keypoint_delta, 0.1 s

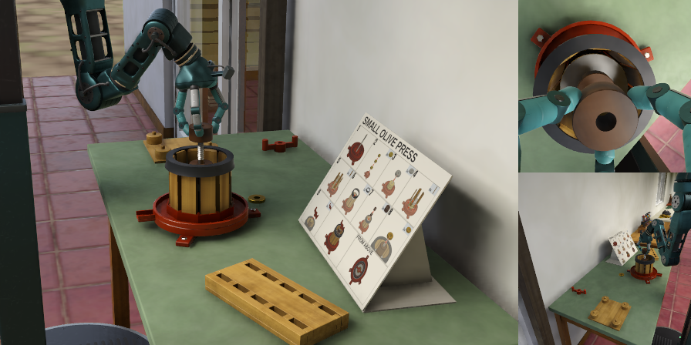R -118 495 1606, 11 97 -23, -89 0 -46, 46, tips 0 -30 152, 27 15 152, -28 16 152. Base. Camera 723, 1 35 94, 100 -3 0

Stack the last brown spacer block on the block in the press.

R500515500487500493513500507t500515495i480492492m520486490 B500500500
